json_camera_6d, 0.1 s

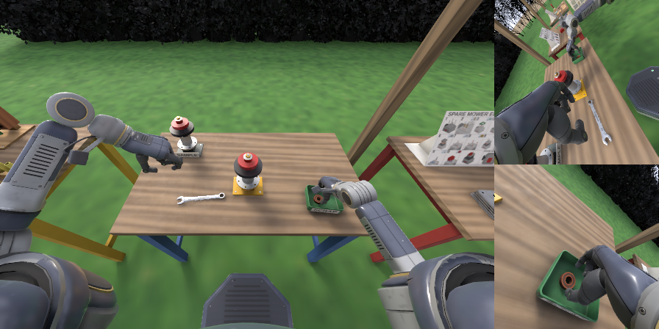R 314 130 703, 0 64 77, 11 -76 63, 32, tips 15 14 124, 15 79 125, 6 44 74, -10 40 66, -22 40 59. L -248 20 503, 0 64 77, -99 12 -10, 25, tips 17 -20 106, 16 -75 108, 6 -44 74, -10 -41 66, -22 -39 59. Base. Head 0 50. Camera 1472, 0 -64 -77
{"right": {"position": [0.314, 0.130, 0.703], "rotation": [-0.994, -0.085, 0.069, 0.109, -0.765, 0.635], "gripper": 0.032, "thumb": [0.015, 0.014, 0.124], "index": [0.015, 0.079, 0.125], "middle": [0.006, 0.044, 0.074], "ring": [-0.010, 0.040, 0.066], "little": [-0.022, 0.040, 0.059]}, "left": {"position": [-0.248, 0.020, 0.503], "rotation": [0.153, 0.761, -0.631, -0.988, 0.118, -0.097], "gripper": 0.025, "thumb": [0.017, -0.020, 0.106], "index": [0.016, -0.075, 0.108], "middle": [0.006, -0.044, 0.074], "ring": [-0.010, -0.041, 0.066], "little": [-0.022, -0.039, 0.059]}, "base": [0.000, 0.000, 0.000], "head": [0.002, 0.874]}

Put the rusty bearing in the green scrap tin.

{"right": {"position": [0.315, 0.104, 0.672], "rotation": [-0.994, -0.084, 0.068, 0.109, -0.764, 0.636], "gripper": 0.032, "thumb": [0.015, 0.014, 0.124], "index": [0.015, 0.079, 0.125], "middle": [0.006, 0.044, 0.074], "ring": [-0.010, 0.040, 0.065], "little": [-0.021, 0.040, 0.059]}, "left": {"position": [-0.248, 0.020, 0.503], "rotation": [0.153, 0.761, -0.631, -0.988, 0.117, -0.097], "gripper": 0.025, "thumb": [0.017, -0.020, 0.106], "index": [0.016, -0.075, 0.108], "middle": [0.006, -0.044, 0.074], "ring": [-0.010, -0.041, 0.065], "little": [-0.021, -0.039, 0.059]}, "base": [0.000, 0.000, 0.000], "head": [0.002, 0.873]}
